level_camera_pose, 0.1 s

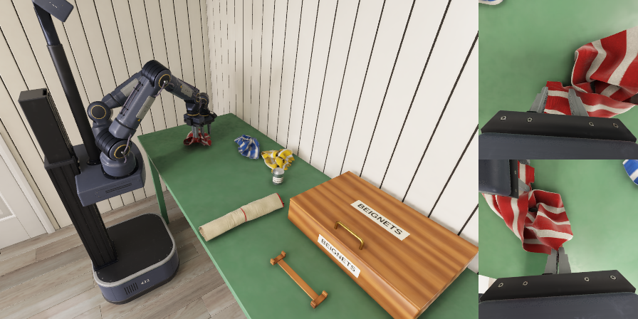R -250 682 1300, 0 100 0, 84 0 -55, 2. L -215 758 1467, 0 100 0, -72 0 -70, 40. Base. Camera 794, 0 55 84, 100 1 0
R437671575500600500584500445002 L446690617500600500428500430040 B500500500

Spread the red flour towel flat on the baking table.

R437671575500600500584500445000 L446693617500600500428500431040
